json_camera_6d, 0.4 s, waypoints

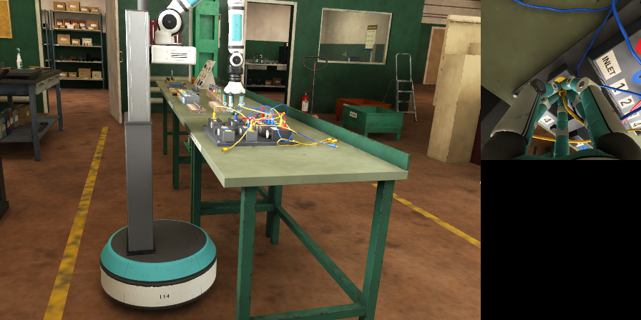R -33 -239 2019, -4 96 26, 24 26 -93, 11, tips 0 -13 147, 16 -7 148, 10 12 150, -4 11 148, -10 -2 145. Base. Camera 1259, 4 -96 -26
{"arm": {"position": [-0.033, -0.239, 2.019], "rotation": [0.970, -0.021, 0.243, 0.240, 0.265, -0.934], "gripper": 0.011, "thumb": [0.000, -0.013, 0.147], "index": [0.016, -0.007, 0.148], "middle": [0.010, 0.012, 0.150], "ring": [-0.004, 0.011, 0.148], "little": [-0.010, -0.002, 0.145]}, "base": [0.000, 0.000, 0.000]}

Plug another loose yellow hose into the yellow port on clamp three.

{"arm": {"position": [-0.031, -0.253, 2.015], "rotation": [0.970, -0.026, 0.243, 0.242, 0.264, -0.934], "gripper": 0.024, "thumb": [0.000, -0.019, 0.147], "index": [0.019, -0.007, 0.147], "middle": [0.013, 0.017, 0.148], "ring": [-0.012, 0.017, 0.147], "little": [-0.017, -0.005, 0.146]}, "base": [0.000, 0.000, 0.000]}
